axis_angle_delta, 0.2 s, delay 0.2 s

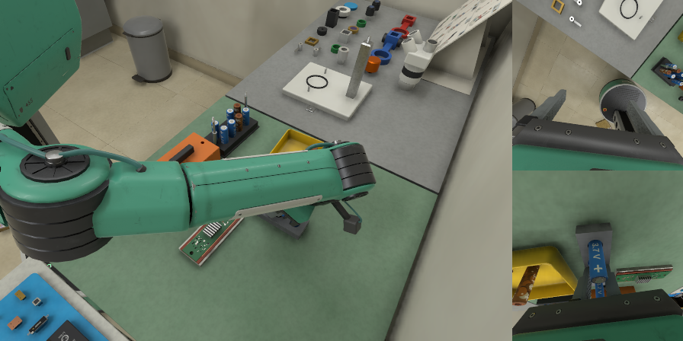R 672 -143 34, -49 14 -86, -29 -96 0, 21. L 479 403 305, 0 0 -100, 0 -100 0, 110. Camera 686 -494 582, -10 62 -78, 98 19 3

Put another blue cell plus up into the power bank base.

right position: 0.0 0.0 0.6; rotation: 0.46 -0.80 0.39 0.1; gripper: 0.9
